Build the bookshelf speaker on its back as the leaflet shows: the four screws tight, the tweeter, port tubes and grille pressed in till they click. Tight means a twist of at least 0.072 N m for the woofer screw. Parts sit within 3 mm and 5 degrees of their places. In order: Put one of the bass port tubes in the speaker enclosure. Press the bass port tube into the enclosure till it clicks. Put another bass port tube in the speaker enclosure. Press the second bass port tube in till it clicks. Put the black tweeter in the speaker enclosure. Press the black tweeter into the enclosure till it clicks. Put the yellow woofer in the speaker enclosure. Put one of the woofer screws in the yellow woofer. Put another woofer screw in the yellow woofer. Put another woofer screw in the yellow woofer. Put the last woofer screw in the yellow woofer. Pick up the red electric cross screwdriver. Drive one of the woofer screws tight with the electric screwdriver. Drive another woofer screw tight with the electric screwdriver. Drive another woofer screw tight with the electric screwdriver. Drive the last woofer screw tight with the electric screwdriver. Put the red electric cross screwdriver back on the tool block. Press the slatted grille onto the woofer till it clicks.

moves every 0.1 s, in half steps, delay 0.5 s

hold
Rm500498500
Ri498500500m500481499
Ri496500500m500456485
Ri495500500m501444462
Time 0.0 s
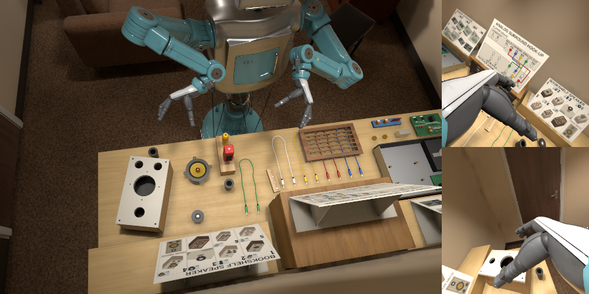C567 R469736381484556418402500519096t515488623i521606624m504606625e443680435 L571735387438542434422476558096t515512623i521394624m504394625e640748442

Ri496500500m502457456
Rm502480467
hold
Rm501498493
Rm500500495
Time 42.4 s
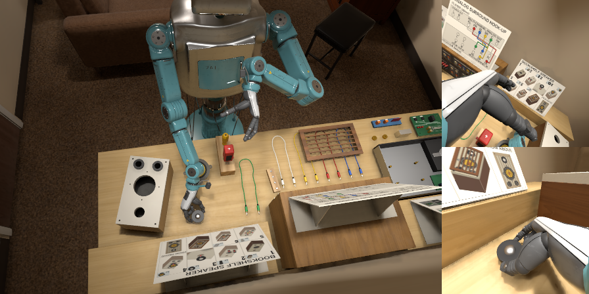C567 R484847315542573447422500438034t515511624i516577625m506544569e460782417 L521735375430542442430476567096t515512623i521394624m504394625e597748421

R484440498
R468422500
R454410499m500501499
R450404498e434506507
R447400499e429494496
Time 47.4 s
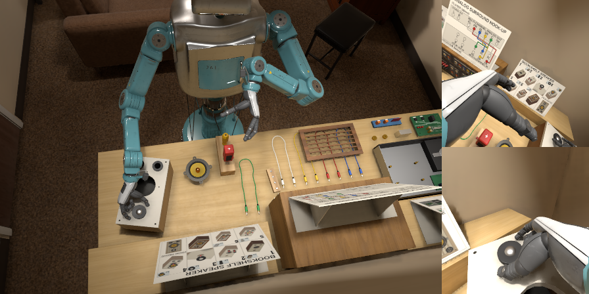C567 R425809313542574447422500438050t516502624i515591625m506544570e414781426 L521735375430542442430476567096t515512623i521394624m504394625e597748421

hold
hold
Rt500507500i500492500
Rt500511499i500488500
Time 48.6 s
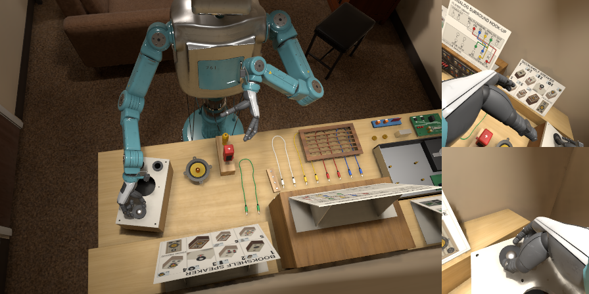C567 R425804313539579452422500438024t515519624i515573626m506544574e414779423 L521735375430542442430476567096t515512623i521394624m504394625e597748421

Rt500495502i499509502m500500501
Rt500496501
R500504500t499493502i499509502
R500512500
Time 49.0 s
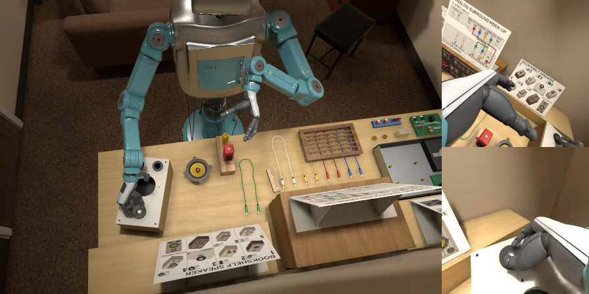C567 R425804313539579452422500438007t516529623i516560623m506544573e414779423 L521735375430542442430476567096t515512623i521394624m504394625e597748421

R500520500t500498500
R500524500
R500524500
R500530500t499500500
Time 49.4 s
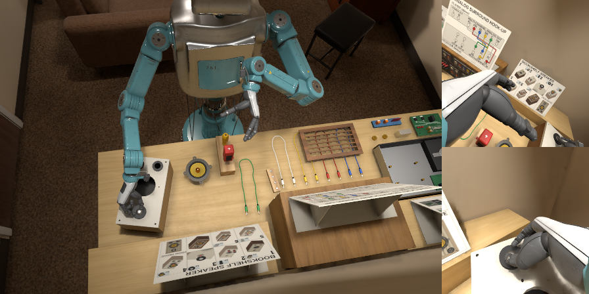C567 R425804313539579452422500438012t516528624i516566625m506544574e414779423 L521735375430542442430476567096t515512623i521394624m504394625e597748421

R500532500i499501500
R502532501t498500500
Rt497500500
hold
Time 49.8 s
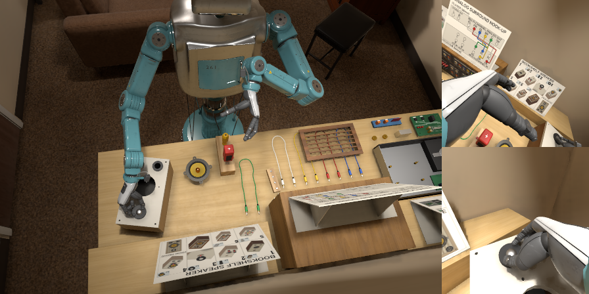C567 R425806313539578451422500438016t516525624i516568626m506544574e414779424 L521734375430542442430476567096t515512623i521394624m504394625e597748421

Rt496500500i498502500
hold
hold
R502510501i499501500
R499488502t497502500i499498500
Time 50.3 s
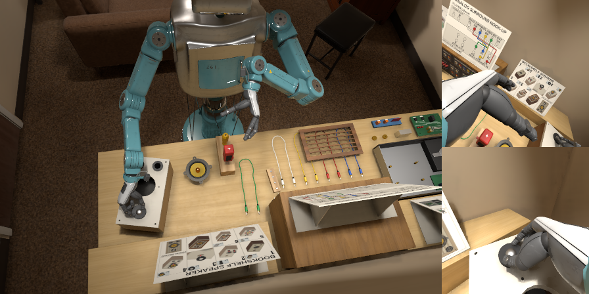C567 R425807313539577450422499438016t517525624i516568625m506544574e414780424 L521735375430542442430476567096t515512623i521394624m504394625e597748421

R488458513504500501500t498498500i499501500e475484504
R480432525t500492500i500507500e460480511
R480436528t501488500i500511500
R485456521i500510500
R491478509
R496492502
R500498500
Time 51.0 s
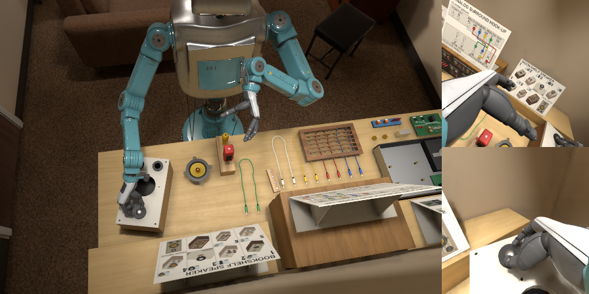C567 R424803314539579452422501438015t514526624i515568625m506544574e413779424 L521735374430542442430476567096t515512623i521394624m504394625e597748421

hold
hold
hold
hold
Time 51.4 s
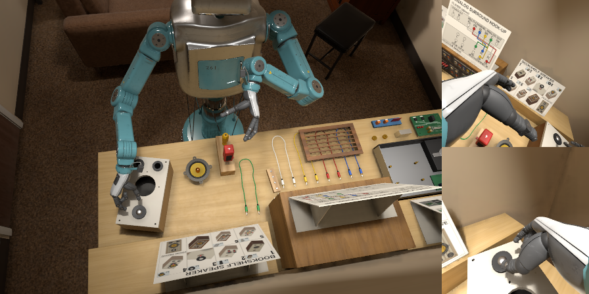C567 R421793318539579452422500438032t515515624i515580625m506544574e407776426 L521735374430542442430476567096t515512623i521394624m504394625e597748421

R513500512500498500500t500506500i500495500
R530500526498496499500
R549500545498494499500i500495500
R566502559498492499500t500504500i500495500
R574502568497490498500t500503500i500495500
R579502571498490496500t500503500e498524538
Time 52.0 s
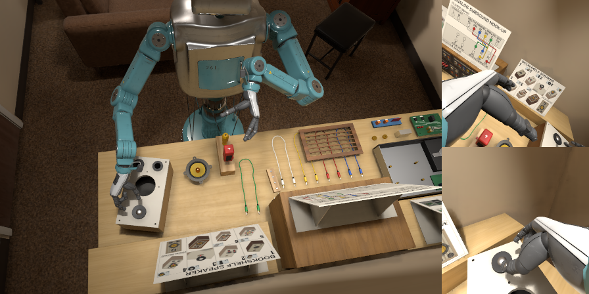C567 R421793318539579452422501438033t515514624i515580625m506544574e407776426 L521735375430542442430476567096t515512623i521394624m504394625e597748421

R581500572498490496500t500503500i500496500e500522534
R582500571500488497500t501512498i502488497m500500498
R582502571500488497500t500501500i500498500m500500501
R581502570498488499500i500502500m500500501
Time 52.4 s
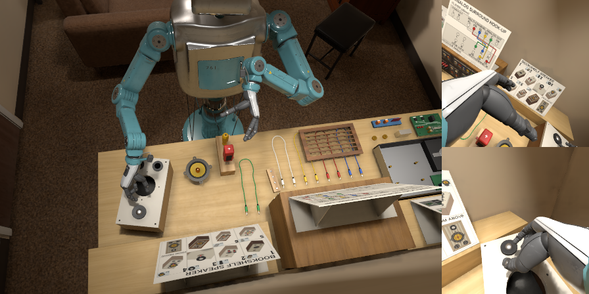C567 R434793330542578453426500433022t515521624i515573625m506544574e406782434 L521735375430542442430476567096t515512623i521394624m504394625e597748421

R581502572498488496500
R581502572498490496500e520522524
R581508570498490496500
R577520567498490499500
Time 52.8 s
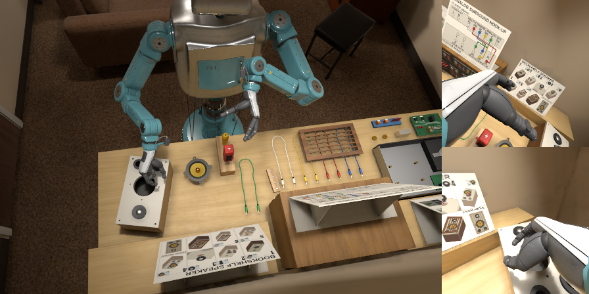C567 R449793344546576455430500429012t516527623i516565624m506543573e406785439 L521735375430542442430476567096t515512623i521394624m504394625e597748421

R567546558498490499500
R552572544498492499500
R532594528e504516552
R514602515e499510546
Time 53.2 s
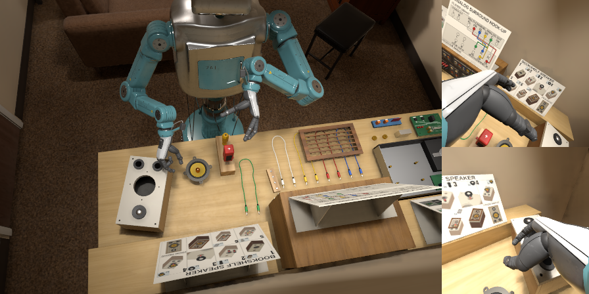C567 R468794360552574457436500423018t515523624i516570625m506543574e412792446 L521735375430542442430476567096t515512623i521394624m504394625e597748421

R504602505e499508539
R500594500
R500574500
R499550502
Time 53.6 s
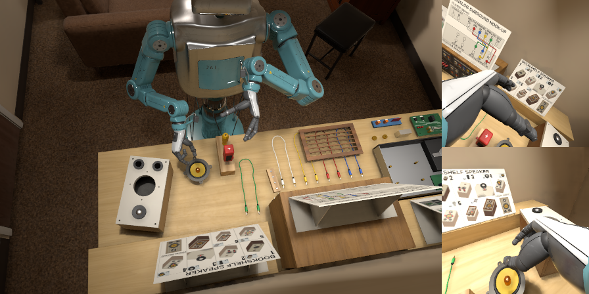C567 R479807370554573459440500420018t515523624i516570625m506543574e416797455 L521735375430542442430476567096t515512623i521394624m504394625e597748421

R499526502
hold
hold
hold
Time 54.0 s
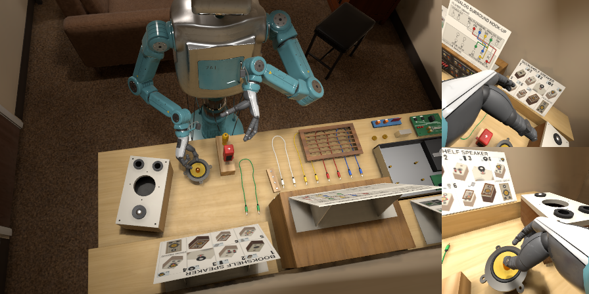C567 R480825371554573459440500420018t515523624i516570625m506543574e416798461 L521735375430542442430476567096t515512623i521394624m504394625e597748421

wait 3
R505512496
R509526494501498498500
R513534492
R513534489
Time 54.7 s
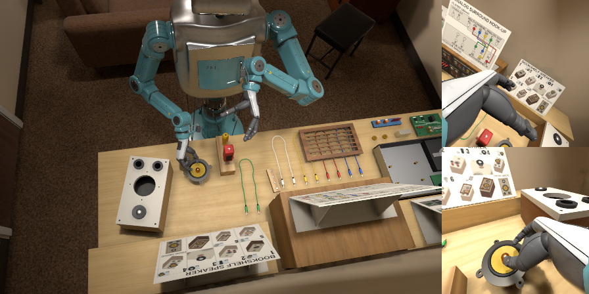C567 R480829371554573459440500420018t515523624i516570625m506543574e418799463 L521735375430542442430476567096t515512623i521394624m504394625e597748421

R513530489
R510522493
R507512497
hold
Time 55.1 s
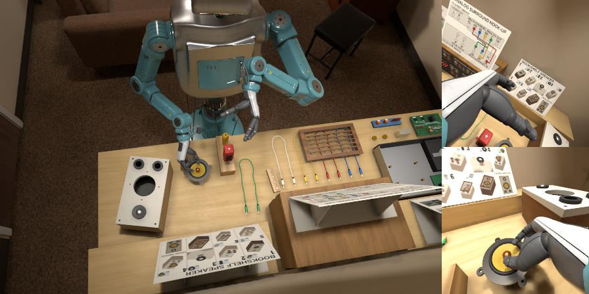C567 R481834370555573460441501419018t515523624i516570625m506543574e420800463 L521735375430542442430476567096t515512623i521394624m504394625e597748421

hold
hold
Rt500504500i500497500
hold
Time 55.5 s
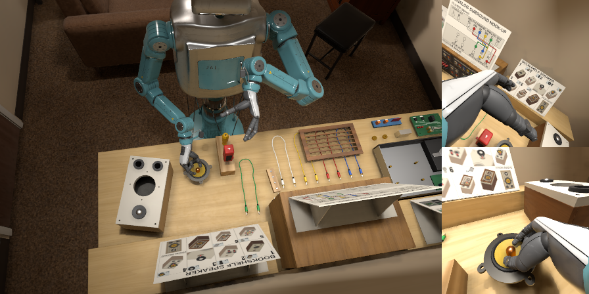C567 R483838368555573460441501419018t515523624i516570625m506543574e423801462 L521735375430542442430476567096t515512623i521394624m504394625e597748421

Rt500504500
Rt500504500i500497500
Ri500497500
Rt500503500i500497500
Rt500499500i500497500
Ri500497500
Ri500497500
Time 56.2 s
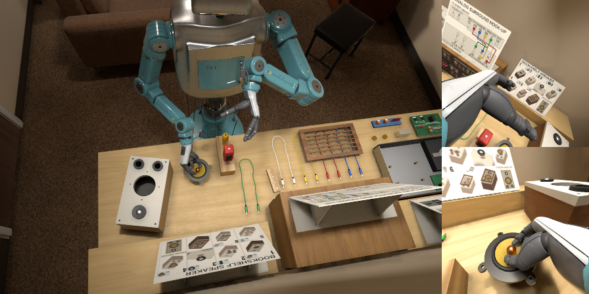C567 R484838368555573460441501419013t515528624i516567625m506543574e423801462 L521735375430542442430476567096t515512623i521394624m504394625e597748421

Ri500496500
Rt501511497i501491497m500500499
Rt502523493i503480492m500500497
Rt503531487i505472486
Rt503529488m500500497
Rt503529488i505472487m500500497
Rm500500497
Rm500500497
hold
Rm500500497
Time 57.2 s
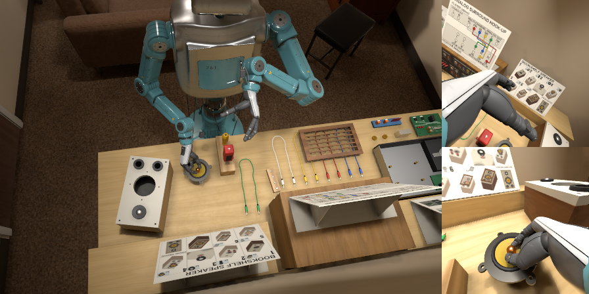C567 R484839368555573460441501419006t515531623i516561625m506544572e423801462 L521735375430542442430476567096t515512623i521394624m504394625e597748421

hold
hold
Rm500500497
hold
hold
Rt504529488m500501498
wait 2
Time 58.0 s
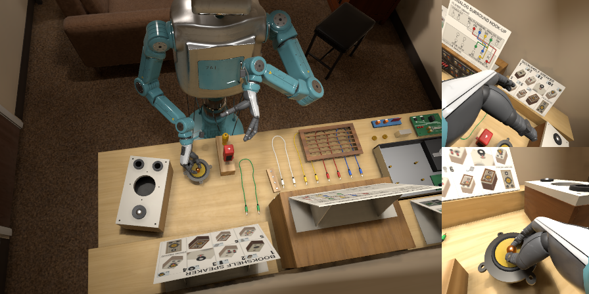C567 R484839368555573460441501419006t515531624i516561625m507544566e423801462 L521735375430542442430476567096t515512623i521394624m504394625e597748421

Rt501515496i502485495
Rt499500500i500499500m500499501
Rt500499500i500501500
Rt500499500i500501500
Rt500499500i500502500
Rt500498500i500502500
Rt500493500i500507500m500500504
Ri500506500m500500506
Rt501496500m500501507
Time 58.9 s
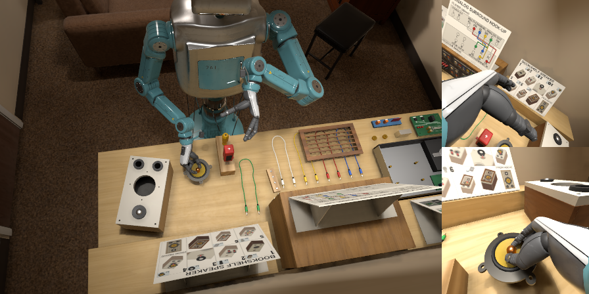C567 R484838368555573460441501419009t515529624i516563625m507544563e423801462 L521735375430542442430476567096t515512623i521394624m504394625e597748421

Rm500500506
R497494500m500500505
R494484505e484494498
R490472507
R489466509
R486466510
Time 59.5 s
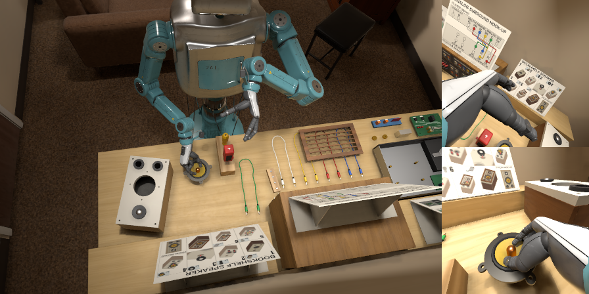C567 R484839368555573460441501419019t515523624i516570625m507544569e423801462 L521735375430542442430476567096t515512623i521394624m504394625e597748421

R489472509
R492480504
hold
hold
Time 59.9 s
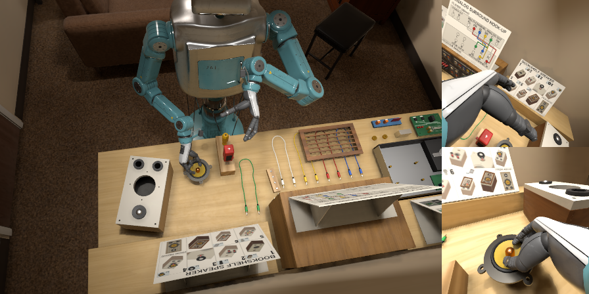C567 R482834369555573460441500419019t516523624i516571625m507544574e420799462 L521735375430542442430476567096t515512623i521394624m504394625e597748421

hold
hold
R504512498498500499500
R506526495
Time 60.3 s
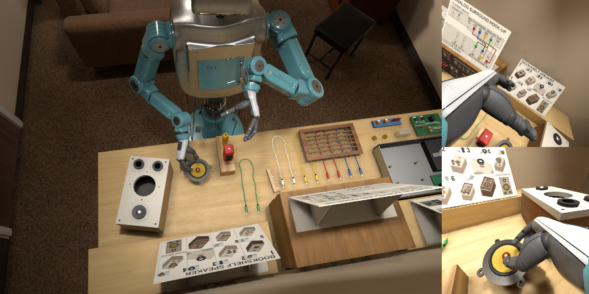C567 R480830371555573460441501419019t516523624i516571625m507544574e417799463 L521735375430542442430476567096t515512623i521394624m504394625e597748421

R510536493
R514536490499500502500
R514528490
R510520493e513504492
R506512495e505502493
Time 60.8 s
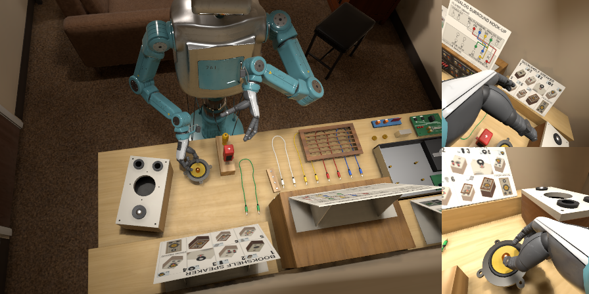C567 R480831370556573460441500419019t516523624i516571625m507544574e419799463 L521735375430542442430476567096t515512623i521394624m504394625e597748421

Re501500496
hold
hold
hold
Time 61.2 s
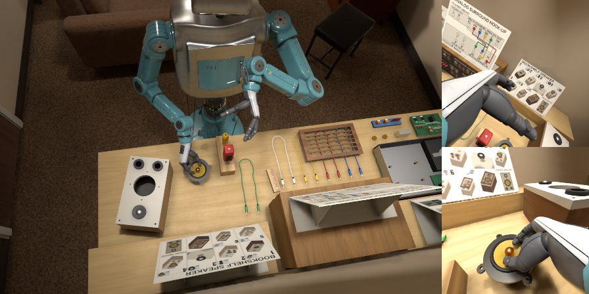C567 R483837368555573459441499419019t516523624i516571625m507544574e423801462 L521735375430542442430476567096t515512623i521394624m504394625e597748421

Rt500504500i500496500
hold
hold
Rt499503500i499496500
Rt499503500i499496500
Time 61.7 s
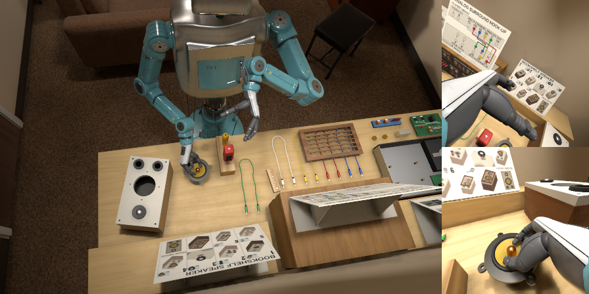C567 R484839368555573459441500419019t516523624i516571625m507544574e423801462 L521735375430542442430476567096t515512623i521394624m504394625e597748421

Ri500496500
Rt500503500i501495500
Rt500498500i500495500
Rt500499500i500499500
Rt501512497i502489496m500500499
